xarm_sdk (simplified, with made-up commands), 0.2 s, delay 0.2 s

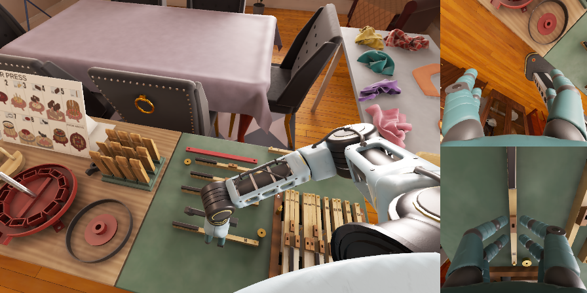R 305 -107 51, 0 0 -100, 79 -61 0, 17, tips 19 -16 131, 19 17 131, -19 17 131, -19 -16 131. L 339 408 371, 0 0 -100, 0 -100 0, 112, tips 19 66 131, 19 -66 131, -19 -66 131, -19 66 131. Base. Camera 121 -29 729, 56 -25 -79, -41 -91 0
right.set_servo_cartesian([304.5, -106.9, 50.7, 180.0, 0.1, 52.4])
right.set_gripper_position(128)
right.move_thumb(18.6, -16.1, 130.6)
right.move_index(18.6, 17.0, 131.0)
right.move_middle(-18.6, 16.5, 131.2)
right.move_ring(-18.6, -16.2, 130.9)
left.set_servo_cartesian([338.7, 408.3, 370.9, -180.0, 0.1, 0.0])
left.set_gripper_position(850)
left.move_thumb(18.6, 66.1, 131.0)
left.move_index(18.6, -66.1, 131.0)
left.move_middle(-18.6, -66.1, 131.0)
left.move_ring(-18.6, 66.1, 131.0)
base.move(0.0, 0.0, 0.0)

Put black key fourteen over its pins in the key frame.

right.set_servo_cartesian([303.7, -106.2, 34.4, 180.0, 0.1, 52.4])
right.set_gripper_position(62)
right.move_thumb(18.6, -12.1, 130.6)
right.move_index(18.6, 12.0, 131.0)
right.move_middle(-18.6, 11.5, 131.2)
right.move_ring(-18.6, -12.2, 130.9)
left.set_servo_cartesian([338.6, 408.3, 370.9, -180.0, 0.1, 0.0])
base.move(0.0, 0.1, 0.0)
